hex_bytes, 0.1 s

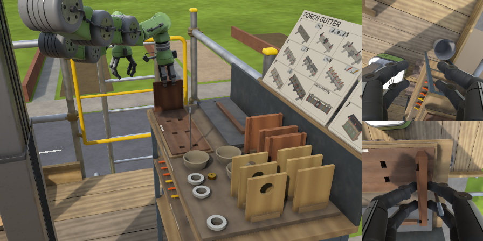R -67 527 1497, 10 99 4, -24 -1 97, 12, tips 18 -14 146, 18 14 147, -18 14 147, -18 -14 147. L -291 552 1700, 0 100 0, 85 0 53, 46, tips 18 31 146, 18 -31 147, -18 -31 147, -18 31 147. Base. Camera 685, -1 43 90, 100 2 0

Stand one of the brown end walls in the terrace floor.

7EC7FB750800800800E608007EB7FA80081280180080C801800800800802805804800800800A21800800800800800800800800800800800800800800800
